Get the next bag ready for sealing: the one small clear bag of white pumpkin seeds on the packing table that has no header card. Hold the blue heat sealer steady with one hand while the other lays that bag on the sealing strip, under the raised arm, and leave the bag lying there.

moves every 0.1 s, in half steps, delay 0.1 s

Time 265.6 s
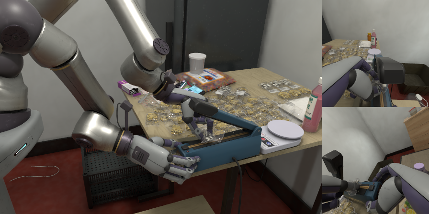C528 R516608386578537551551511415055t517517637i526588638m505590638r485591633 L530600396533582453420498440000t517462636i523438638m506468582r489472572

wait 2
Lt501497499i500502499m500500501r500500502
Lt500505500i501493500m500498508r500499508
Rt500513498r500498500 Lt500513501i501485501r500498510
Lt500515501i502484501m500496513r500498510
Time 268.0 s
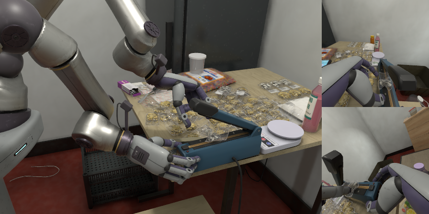C528 R516608386578537551551511415056t517517637i526588638m505590638r485591633 L522589407534581453420498440034t516488637i526410639m506464598r489469588

L456472557
Rt500499500i500502500m500502500r500502500 L462476548503498501500
R489498496t500498500i500502500m500502500r500503500 L476486530
R476498491500502500500t500497500i500503500m500503500r500504500 L491496513
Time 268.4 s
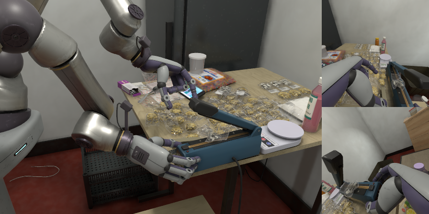C528 R516608386578537551551511415060t517515637i526590638m506592638r484593634 L513583418535582455421499438044t516494637i527404639m505464598r489469588

R455494483499502503500t500490500i501508500m500508500r499508500
R431490474499502503500m500506500r499506500 L500500500
R418486469499502503500t500493500r500502500
R415484468499502503500 L500500500
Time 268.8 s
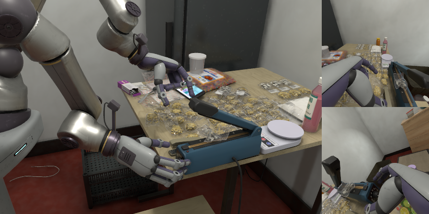C528 R504607382578538550550511414075t516506637i527598638m506599638r484600634 L513583419534582455421499438044t516495637i527404639m506464598r489469588

R423484471499502503500r500499500
R439486477498502501500
R461490487498500501500
R484496494
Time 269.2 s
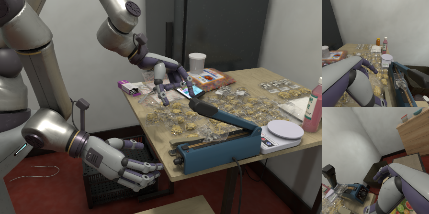C528 R489604376578540549549511413078t516505637i527598638m505599638r484599634 L513583419534582455421499438044t516495637i527404639m506464598r489469588

hold
hold
hold
hold
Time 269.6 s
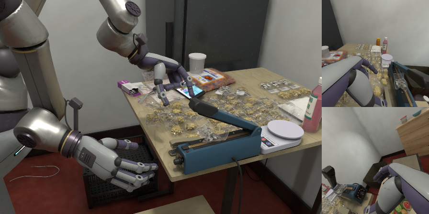C528 R488603376577540549549511413078t516504637i527598638m506599638r484599634 L513583419534583455421499438044t516495637i527404639m505464598r489469588

hold
hold
hold
hold
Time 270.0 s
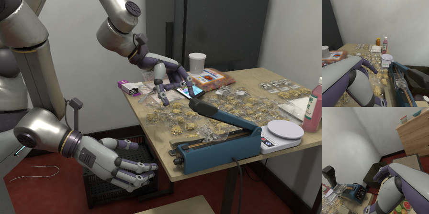C528 R488603376577540549549511413078t516504637i527598638m506599638r484599634 L513583419534583455421499438044t516495637i527404639m505464598r489469588

hold
hold
hold
hold
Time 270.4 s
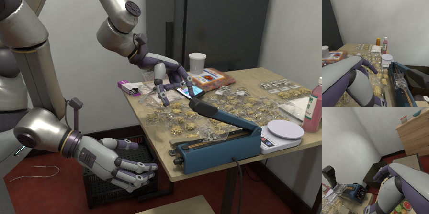C528 R488603376577540549549511413078t516504637i527598638m506599638r484599634 L513583419534583455421499438044t516495637i527404639m506464598r489469588

done
